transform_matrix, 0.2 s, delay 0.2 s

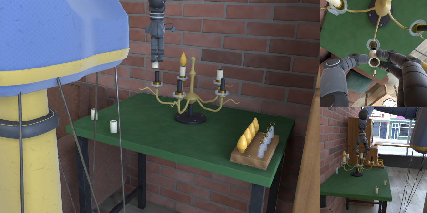R 635 46 264, -1 0 -100, -79 -61 0, 16, tips 0 -21 158, 15 15 160, -15 19 160. Base. Camera -544 -728 520, 80 51 -32, 54 -84 2
matrix: 0.609 -0.793 -0.005 0.635 -0.793 -0.609 0.003 0.046 -0.005 0.002 -1.000 0.264; gripper: 0.016; thumb: 0.000 -0.021 0.158; index: 0.015 0.015 0.160; middle: -0.015 0.019 0.160
base: 0.000 0.000 0.000

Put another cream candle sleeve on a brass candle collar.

matrix: 0.609 -0.792 -0.050 0.641 -0.793 -0.609 -0.012 0.040 -0.021 0.046 -0.999 0.253; gripper: 0.001; thumb: 0.000 -0.017 0.156; index: 0.015 0.011 0.158; middle: -0.015 0.013 0.157
